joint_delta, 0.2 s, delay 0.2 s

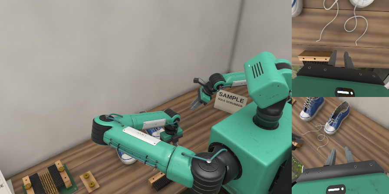R joints 77 61 -82 126 -109 60 20, 536 -183 208, 37 39 -84, 73 -68 0, 30. L joints 93 26 -112 117 -93 70 81, 436 63 101, -8 1 -100, -15 -99 0, 25. Torso joints 640. Base. Camera -200 650 1073, 67 -46 -59, -58 -81 -3

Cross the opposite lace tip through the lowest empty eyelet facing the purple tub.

L508524492511497510317508 B500500500
